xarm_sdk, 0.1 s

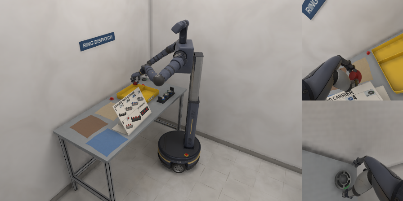R 510 -577 72, 0 1 -100, 68 -73 -1, 84, tips 15 -3 125, 23 96 126, 6 96 125, -10 40 66, -22 39 60. L 489 169 327, 14 -4 -99, -96 25 -14, 20, tips 16 -28 124, 24 -61 126, 6 -65 125, -10 -43 56, -22 -42 51. Base. Camera 135 2033 1246, 9 -85 -51, -99 -10 0
right.set_servo_cartesian([509.6, -576.9, 71.6, -179.6, -0.1, 42.9])
right.set_gripper_position(742)
right.move_thumb(15.0, -2.6, 124.8)
right.move_index(23.3, 96.1, 125.8)
right.move_middle(6.2, 96.3, 125.2)
right.move_ring(-9.9, 40.1, 65.9)
right.move_little(-21.5, 39.4, 59.5)
left.set_servo_cartesian([489.2, 169.5, 327.0, -171.9, 0.0, -104.8])
left.set_gripper_position(177)
left.move_thumb(15.7, -28.0, 124.4)
left.move_index(24.1, -61.3, 125.8)
left.move_middle(6.3, -64.5, 125.4)
left.move_ring(-10.3, -43.2, 56.0)
left.move_little(-22.1, -41.6, 50.7)
base.move(0.0, 0.0, 0.0)

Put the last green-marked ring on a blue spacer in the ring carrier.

right.set_servo_cartesian([509.8, -577.7, 53.4, -180.0, 0.2, 43.0])
right.set_gripper_position(738)
right.move_middle(6.1, 96.3, 125.2)
right.move_little(-21.3, 39.3, 59.1)
left.set_servo_cartesian([489.0, 169.7, 327.2, -171.9, 0.0, -104.9])
left.set_gripper_position(44)
left.move_thumb(16.2, -39.9, 121.4)
left.move_index(22.8, -55.8, 124.1)
left.move_middle(5.9, -58.1, 123.3)
left.move_ring(-10.7, -42.7, 55.7)
left.move_little(-21.7, -41.6, 50.6)
